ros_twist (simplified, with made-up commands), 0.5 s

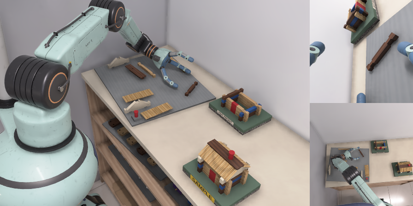R 604 163 72, 42 -85 -32, -14 28 -95, 126, tips 0 -71 146, 61 35 147, -62 35 147. Base. Camera -150 -722 828, 44 65 -63, 83 -56 0

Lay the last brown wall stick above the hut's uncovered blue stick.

twist: {linear: {x: 0.000, y: 0.000, z: 0.000}, angular: {x: 0.00, y: 0.00, z: 0.00}}
gripper: {position: 0.126}
thumb: {thumb_x: 0.000, thumb_y: 0.000, thumb_z: 0.000}
index: {index_x: 0.000, index_y: 0.000, index_z: 0.000}
middle: {middle_x: 0.000, middle_y: 0.000, middle_z: 0.000}
cmd_vel: {linear: {x: 0.000, y: -0.099}, angular: {z: 0.000}}
